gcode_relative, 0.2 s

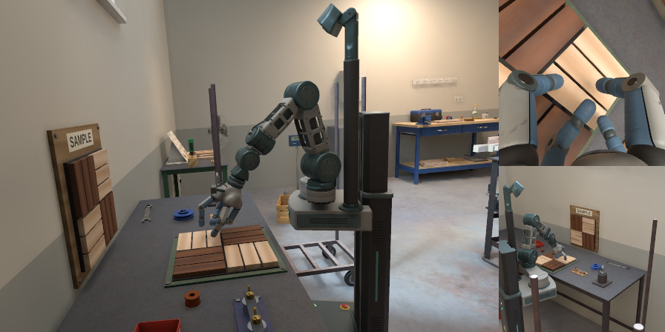R 416 350 64, 47 16 -87, 32 -95 0, 80, tips 0 -49 158, 41 0 158, 0 49 157, 13 0 136. Base. Camera 98 1352 467, 18 -97 -19, -98 -17 -6

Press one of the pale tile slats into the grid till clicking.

G91 G1 X0.0 Y0.1 Z-11.2
